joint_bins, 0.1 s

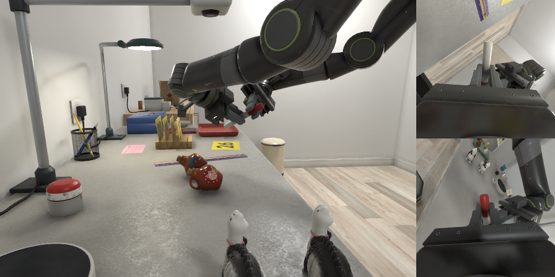R joints 37 -4 42 66 -95 -162, 513 47 173, -35 86 -37, 39 49 78, 16. L joints 34 5 48 66 -92 25, 552 54 154, -17 -85 -50, 50 -51 70, 16. Torso joints 841. Camera 115 663 259, 66 -72 -22, -74 -67 -1

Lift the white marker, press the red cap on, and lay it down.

128 128 128 128 128 128 105 128 128 128 128 128 128 0 128
